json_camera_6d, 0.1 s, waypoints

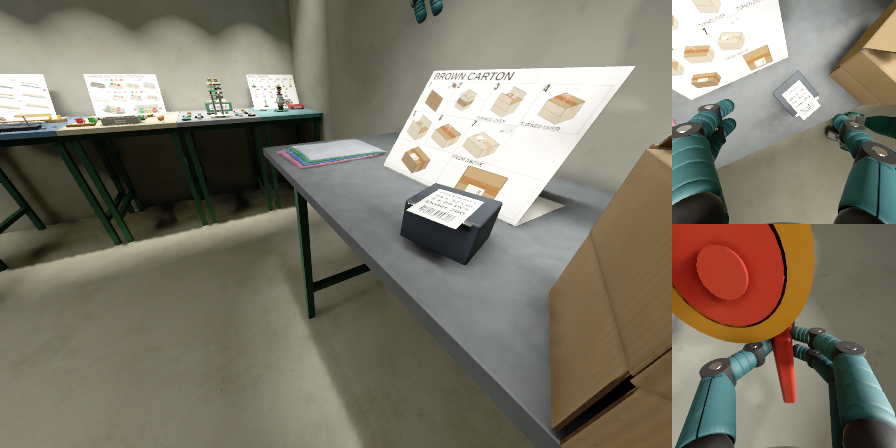R 524 -310 216, 29 -52 81, -5 -85 -53, 16, tips 0 -18 145, 12 14 145, -12 15 145. L 135 -284 291, 40 77 50, 2 53 -84, 110, tips 0 64 145, 12 -62 147, -12 -63 147. Base. Head 7 32. Camera 251, 0 -85 -53
{"right": {"position": [0.524, -0.310, 0.216], "rotation": [-0.957, -0.112, 0.267, -0.047, -0.849, -0.526], "gripper": 0.016, "thumb": [0.000, -0.018, 0.145], "index": [0.012, 0.014, 0.145], "middle": [-0.012, 0.015, 0.145]}, "left": {"position": [0.135, -0.284, 0.291], "rotation": [0.918, -0.342, -0.200, 0.015, 0.535, -0.845], "gripper": 0.110, "thumb": [0.000, 0.064, 0.145], "index": [0.012, -0.062, 0.147], "middle": [-0.012, -0.063, 0.147]}, "base": [0.000, 0.000, 0.000], "head": [0.115, 0.557]}

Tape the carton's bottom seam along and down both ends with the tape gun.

{"right": {"position": [0.523, -0.311, 0.214], "rotation": [-0.957, -0.107, 0.269, -0.053, -0.849, -0.526], "gripper": 0.001, "thumb": [0.000, 0.005, 0.133], "index": [0.012, 0.000, 0.139], "middle": [-0.012, -0.004, 0.138]}, "left": {"position": [0.134, -0.283, 0.290], "rotation": [0.918, -0.342, -0.200, 0.016, 0.536, -0.844], "gripper": 0.109, "thumb": [0.000, 0.064, 0.146], "index": [0.012, -0.063, 0.147], "middle": [-0.012, -0.062, 0.147]}, "base": [-0.053, 0.033, -0.223], "head": [0.112, 0.557]}
